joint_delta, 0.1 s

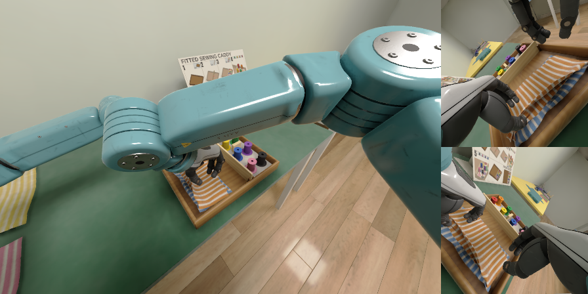R joints 127 -7 -96 99 -93 109 -37, 457 39 896, 0 0 -100, 74 -67 0, 24, tips 15 27 124, 21 67 126, 4 67 125. L joints 94 47 -74 103 86 -61 -5, 571 138 836, 0 0 -100, -52 86 0, 32, tips 15 -23 124, 21 -71 125, 4 -71 125. Torso joints 142. Base. Head 0 42. Camera 230 0 1198, 74 0 -67, 0 -100 0

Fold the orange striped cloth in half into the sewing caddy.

R500500500500500500500499t500500500i500500500m500500500 L485502495502487514500499t500500500i500500500m500500500
